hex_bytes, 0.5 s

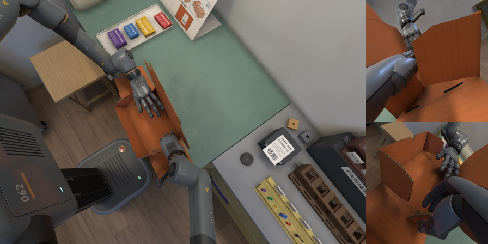R -5 764 77, 15 99 7, -48 1 88, 27, tips 17 25 123, 25 68 124, 6 68 125, -15 68 121. L -118 814 270, 26 88 -40, -51 47 72, 28, tips 58 -103 74, 33 -142 96, 6 -153 102, -22 -148 89. Base. Camera 1595, 5 97 23, 100 -6 0

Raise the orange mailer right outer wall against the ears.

800800800800800800D0C7FF8348008017CC8008007BA7FF8027C1800800800800800800800B5580080080080080080080080080080081C838800800800
